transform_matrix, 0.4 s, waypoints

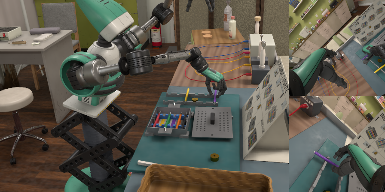R 595 110 54, 0 -1 -100, 99 15 0, 24, tips 15 27 124, 24 67 126, 6 66 125, -10 41 66, -21 39 59. L 480 281 410, 0 0 -100, -100 0 0, 96, tips 15 12 123, 21 -106 124, 4 -106 125, -13 -107 122, -28 -104 102. Base. Camera 893 -1366 765, -37 82 -43, 92 38 -8
right matrix: -0.153 0.988 0.000 0.595 0.988 0.153 -0.008 0.110 -0.008 -0.001 -1.000 0.054; gripper: 0.024; thumb: 0.015 0.027 0.124; index: 0.024 0.067 0.126; middle: 0.006 0.066 0.125; ring: -0.010 0.041 0.066; little: -0.021 0.039 0.059
left matrix: 0.001 -1.000 -0.001 0.480 -1.000 -0.001 -0.001 0.281 0.001 0.001 -1.000 0.410; gripper: 0.096; thumb: 0.015 0.012 0.123; index: 0.021 -0.106 0.124; middle: 0.004 -0.106 0.125; ring: -0.013 -0.107 0.122; little: -0.028 -0.104 0.102
base: 0.000 0.000 0.000

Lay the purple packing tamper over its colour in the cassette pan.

right matrix: -0.145 0.989 0.001 0.595 0.989 0.145 -0.008 0.109 -0.008 0.000 -1.000 0.038; gripper: 0.015; thumb: 0.015 0.032 0.124; index: 0.023 0.060 0.125; middle: 0.006 0.062 0.125; ring: -0.010 0.041 0.065; little: -0.022 0.039 0.059
left matrix: 0.001 -1.000 0.000 0.480 -1.000 -0.001 -0.001 0.280 0.001 0.000 -1.000 0.409
